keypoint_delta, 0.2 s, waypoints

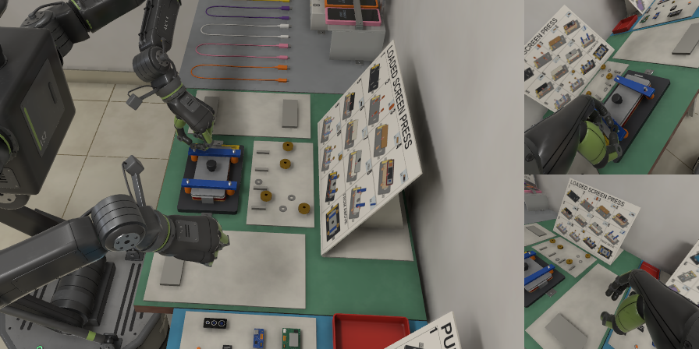R -109 782 568, -6 94 33, 99 1 14, 28, tips 15 25 124, 24 68 125, 7 68 125, -10 41 66, -22 40 59. L -150 884 927, 0 100 1, -90 0 44, 6, tips 17 -30 106, 19 -57 109, 6 -44 67, -10 -42 59, -21 -40 54. Base. Camera 934, 1 73 69, 100 -1 0

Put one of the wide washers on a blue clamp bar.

R500500500t500500500i500500500m500500500r500500499l500500500 L501502500503501499495501503t500499499i501505497m500500500r500500500l500500500 B500500500
